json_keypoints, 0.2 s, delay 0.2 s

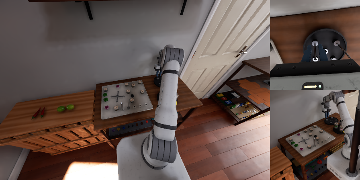R 675 -267 933, 0 0 -100, 0 -100 0, 20. Base. Camera 0 133 1527, 65 -14 -74, -22 -98 0
{"arm": {"points": [675.2, -267.2, 1053.2, 674.7, -247.1, 933.1, 674.8, -287.4, 933.2]}, "base": [0.0, 0.0, 0.000]}

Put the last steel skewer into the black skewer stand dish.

{"arm": {"points": [674.7, -267.3, 1063.8, 674.0, -244.9, 943.8, 674.1, -289.3, 943.8]}, "base": [0.2, 0.0, 0.000]}
